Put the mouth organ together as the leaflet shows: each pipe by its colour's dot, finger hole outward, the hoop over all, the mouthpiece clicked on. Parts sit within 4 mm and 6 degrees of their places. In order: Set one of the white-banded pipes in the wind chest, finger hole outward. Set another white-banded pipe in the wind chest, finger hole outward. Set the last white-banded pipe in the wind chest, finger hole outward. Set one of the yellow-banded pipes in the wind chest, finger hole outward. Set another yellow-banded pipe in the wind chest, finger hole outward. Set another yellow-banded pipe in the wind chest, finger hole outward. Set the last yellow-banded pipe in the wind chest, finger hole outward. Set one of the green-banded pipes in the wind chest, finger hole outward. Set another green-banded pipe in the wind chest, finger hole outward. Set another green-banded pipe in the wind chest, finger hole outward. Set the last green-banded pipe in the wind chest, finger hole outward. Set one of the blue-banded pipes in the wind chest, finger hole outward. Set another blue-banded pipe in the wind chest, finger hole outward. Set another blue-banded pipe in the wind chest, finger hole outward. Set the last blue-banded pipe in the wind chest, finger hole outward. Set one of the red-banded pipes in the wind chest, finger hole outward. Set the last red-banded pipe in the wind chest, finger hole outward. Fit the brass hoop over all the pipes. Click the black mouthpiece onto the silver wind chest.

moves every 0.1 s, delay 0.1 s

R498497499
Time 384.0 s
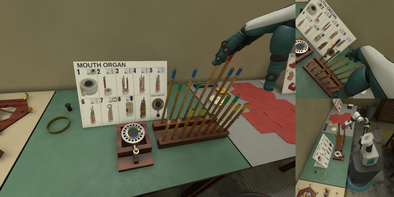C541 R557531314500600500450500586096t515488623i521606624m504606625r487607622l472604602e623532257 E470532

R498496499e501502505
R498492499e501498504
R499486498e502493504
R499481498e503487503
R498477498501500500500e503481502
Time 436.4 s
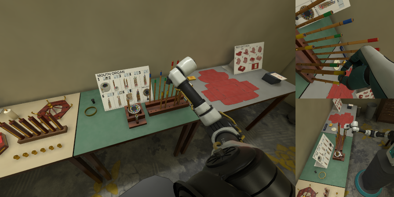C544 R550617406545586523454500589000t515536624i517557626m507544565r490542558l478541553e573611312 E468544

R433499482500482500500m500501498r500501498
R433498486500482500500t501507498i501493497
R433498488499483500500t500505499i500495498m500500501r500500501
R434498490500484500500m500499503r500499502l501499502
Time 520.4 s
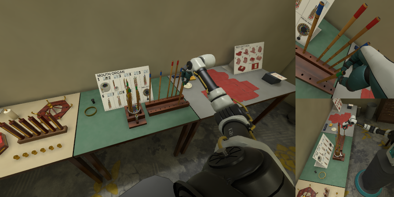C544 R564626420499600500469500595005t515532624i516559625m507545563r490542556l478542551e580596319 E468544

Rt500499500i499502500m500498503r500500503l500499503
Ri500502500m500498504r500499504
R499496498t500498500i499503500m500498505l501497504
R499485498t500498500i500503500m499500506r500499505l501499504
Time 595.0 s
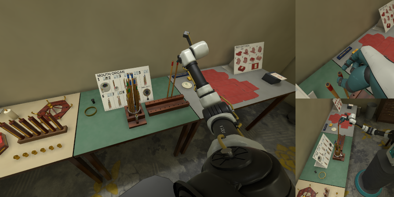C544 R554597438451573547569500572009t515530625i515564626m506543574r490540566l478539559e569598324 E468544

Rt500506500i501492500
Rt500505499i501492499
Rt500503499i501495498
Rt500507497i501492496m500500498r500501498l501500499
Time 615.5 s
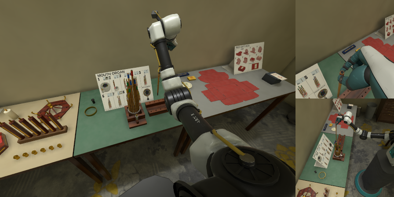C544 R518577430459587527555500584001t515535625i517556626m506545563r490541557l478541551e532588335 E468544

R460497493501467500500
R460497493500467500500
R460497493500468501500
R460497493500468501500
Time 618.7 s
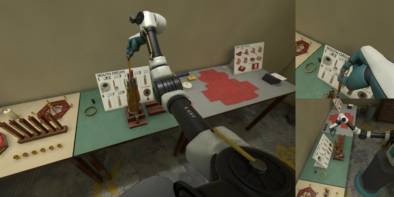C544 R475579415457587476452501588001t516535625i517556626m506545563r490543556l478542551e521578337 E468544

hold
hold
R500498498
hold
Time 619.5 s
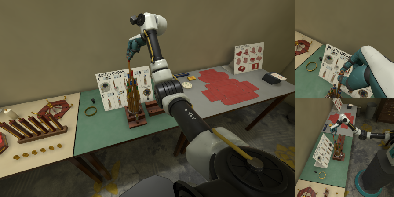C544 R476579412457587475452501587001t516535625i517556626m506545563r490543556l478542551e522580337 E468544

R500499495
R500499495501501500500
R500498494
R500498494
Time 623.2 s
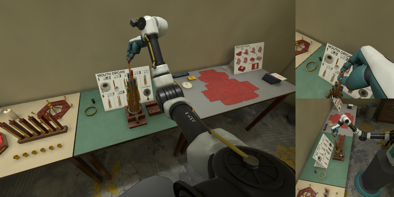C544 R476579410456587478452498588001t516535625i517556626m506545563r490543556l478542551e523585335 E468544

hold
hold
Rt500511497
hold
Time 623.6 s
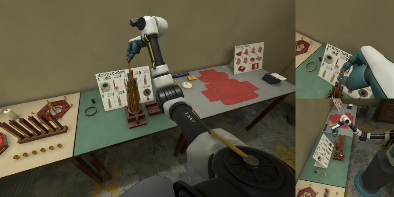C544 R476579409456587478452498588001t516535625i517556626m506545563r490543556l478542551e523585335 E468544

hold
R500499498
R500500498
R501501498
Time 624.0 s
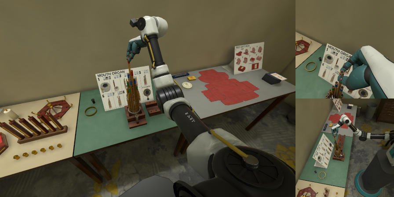C544 R476580409456587478452498588001t515535625i517556626m506545563r490543556l478542551e523586335 E468544

hold
R500500499
R500500499
hold
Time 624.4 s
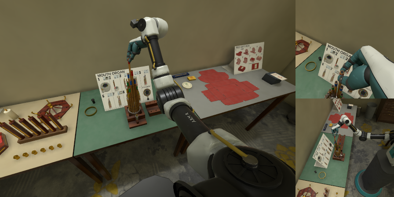C544 R476580410456587479452498588000t515535625i517556626m506545563r490543556l478542551e524586335 E468544

hold
R499498498
R499497498
R499496498
R500495498
hold
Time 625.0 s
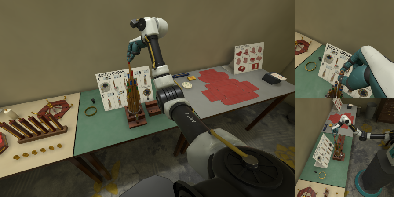C544 R476580410456587478452498588001t515535625i517556626m506545563r490543556l478542551e524585335 E468544

hold
hold
hold
R499498498500500499500
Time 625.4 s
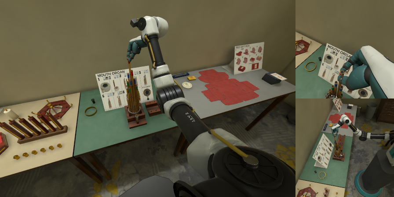C544 R477579410456587478452498588001t515535625i517556626m506545563r490543556l478542551e524585335 E468544

hold
R498497498499500499500
hold
hold
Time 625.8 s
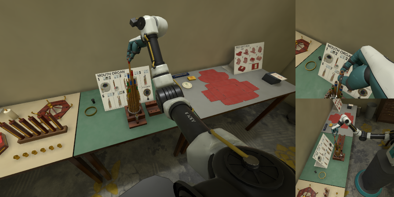C544 R476579409457588478452499588001t515535625i517556626m506545563r490543556l478542551e523584336 E468544

R499498498499499500500
hold
R499498499500500500500
hold
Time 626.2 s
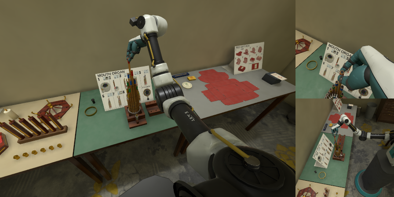C544 R476579409458587476452500588001t515535625i517556626m506545563r490543556l478542551e522584336 E468544

R499498498
hold
hold
R500500498
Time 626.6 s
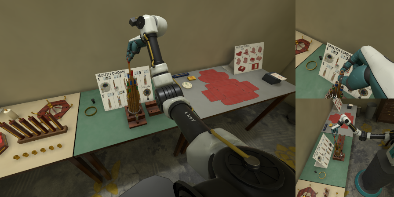C544 R476579410457588477452500588001t515535625i517556626m506545563r490543556l478542551e522584336 E468544

R499501499
R499502499
hold
hold
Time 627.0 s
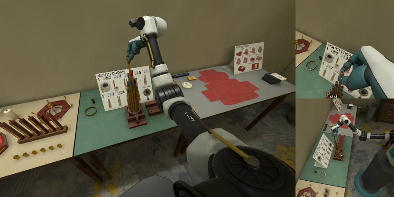C544 R476580410457587477452500588000t515535625i517556626m506545563r490543556l478542551e522584336 E468544

R500499498
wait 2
R500498498
R499496498
R499495498
R499495498
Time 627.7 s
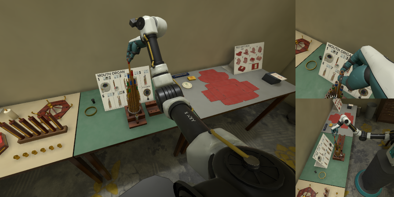C544 R476580410458587477452500588001t515535625i517556626m506545563r490543556l478542551e522584336 E468544

hold
R500496498
hold
hold
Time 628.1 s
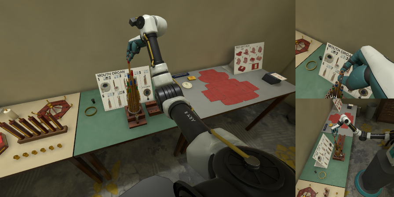C544 R476579410457587477452500588001t515535625i517556626m506545563r490543556l478542551e522584336 E468544

hold
hold
R499499497
R499499496
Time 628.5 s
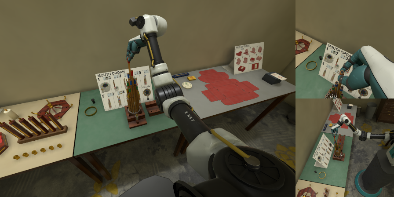C544 R476579410457588477452500588001t515535625i517556626m506545563r490543556l478542551e522584336 E468544

hold
R500498497
hold
hold
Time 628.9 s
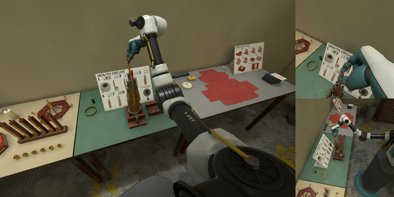C544 R476579409457587477452500588001t515535625i517556626m506545563r490543556l478542551e522584336 E468544

hold
R500499498
R500500498
R500501498t502511496i501491497
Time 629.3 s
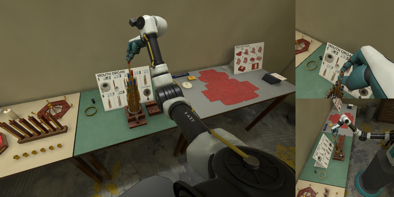C544 R476580409457587477452500588001t515535625i517556626m506545563r490543556l478542551e523585335 E468544

R500501498
hold
R500499498
hold
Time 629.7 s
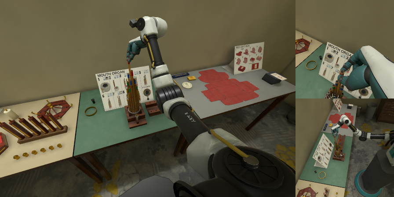C544 R476580409457587477452500588000t516535624i516556626m506545563r490543556l478542551e523585335 E468544

hold
R500498498
R500496498
R499495498
R499495498
R499496498
hold
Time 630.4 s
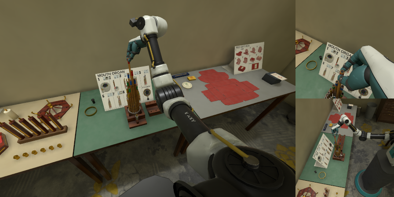C544 R476580409457588477452500588000t516535624i516556626m506545563r490543556l478542551e523585335 E468544

hold
hold
R500498498501500500500
R500498498502500501500t500510497i501490497
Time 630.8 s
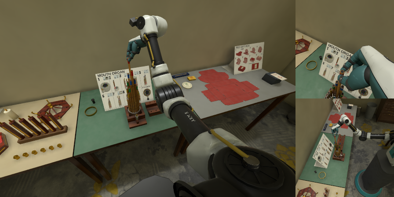C544 R476579409457588477452500588000t516535624i516556626m506545563r490543556l478542551e523584335 E468544

R500498498503500502500
R500498498503500502500
R500498497503500502500
R500498497503499501500
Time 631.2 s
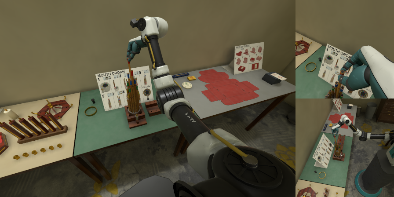C544 R476579409456587480452496588000t516535624i516556626m507545563r490543556l478542551e524587335 E468544

R500498498502499501500
hold
hold
hold
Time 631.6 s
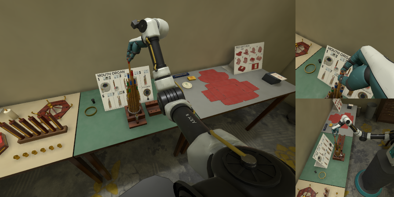C544 R476579409455587481451493587000t516535624i516556626m507545563r490543556l478542551e525588335 E468544

hold
hold
R500498498501501500500
hold
hold
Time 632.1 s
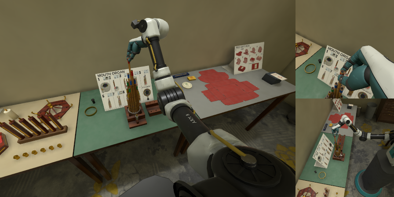C544 R476579409454587482452493588000t516535624i516556626m507545563r490543556l478542551e525588335 E468544

R499498498501500501500
R499499499502500501500
hold
hold
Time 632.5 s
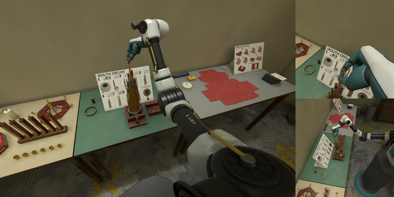C544 R476579409454587484452491587000t516535624i516556626m507545563r490543556l478542551e525589334 E468544

Rt499510497i502489496
hold
hold
R499498497
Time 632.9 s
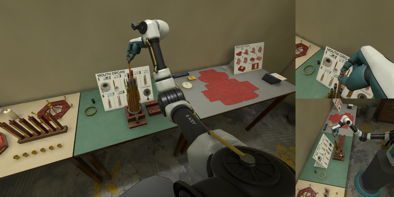C544 R476580409454587484452491587000t514535624i516556626m507545563r490543556l478542551e525589334 E468544

hold
R498497496
hold
hold
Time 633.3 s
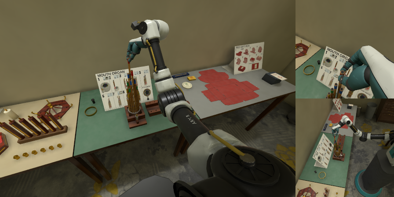C544 R476579409454587484452491587000t514535624i516556626m507545563r490543556l478542551e525589334 E468544

hold
hold
R500498499499500500500
R500498499498500500500t502510497
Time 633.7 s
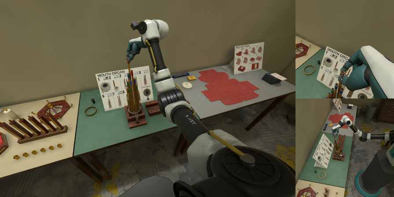C544 R476579409454587484452491587000t514535624i516556626m507545563r490543556l478542551e525589334 E468544

R500498499497500500500
R500498499
R500498500498500500500
hold
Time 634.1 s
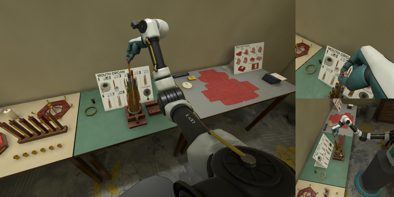C544 R476579409454587481452494588000t515535624i516556626m507545563r490543556l478542551e525587335 E468544

hold
hold
hold
hold
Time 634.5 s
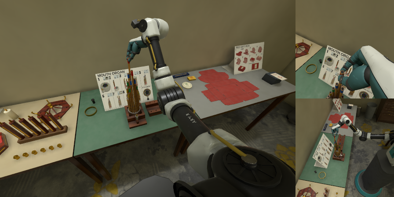C544 R476579409454586480452495588000t515535624i516556626m507545563r490543556l478542551e525587335 E468544

hold
R499498498499500499500
hold
hold
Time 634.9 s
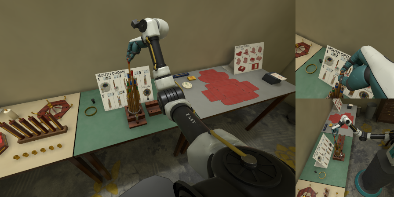C544 R476579409454586479452496588000t515535624i516556626m507545563r490543556l478542551e524586335 E468544

R500498498500499500500
hold
hold
hold
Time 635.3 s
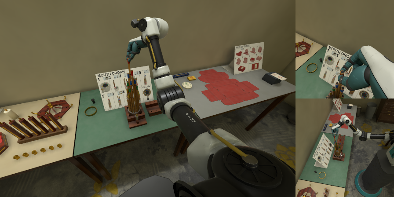C544 R476579409454586479451496587000t515535624i516556626m507545563r490543556l478542551e524586335 E468544

hold
R499497498500501499500
hold
hold
